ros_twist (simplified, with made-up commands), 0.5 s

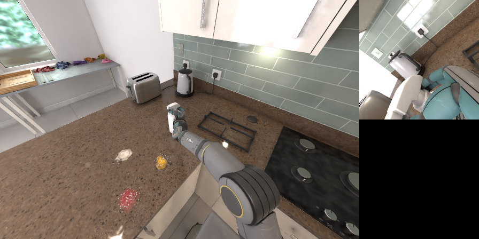R 376 613 196, 11 99 -4, 97 -12 -22, 46, tips 12 7 104, 17 62 105, 3 69 105. Base. Head 43 43. Camera 0 217 619, 54 50 -68, 68 -73 0

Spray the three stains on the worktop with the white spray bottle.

twist: {linear: {x: -0.001, y: -0.001, z: -0.009}, angular: {x: 0.01, y: -0.01, z: 0.00}}
gripper: {position: 0.031}
thumb: {thumb_x: -0.002, thumb_y: 0.000, thumb_z: 0.001}
index: {index_x: 0.000, index_y: 0.000, index_z: 0.000}
middle: {middle_x: 0.000, middle_y: 0.000, middle_z: 0.000}
cmd_vel: {linear: {x: 0.000, y: 0.000}, angular: {z: 0.000}}
head: {pan: 0.00, tilt: 0.00}
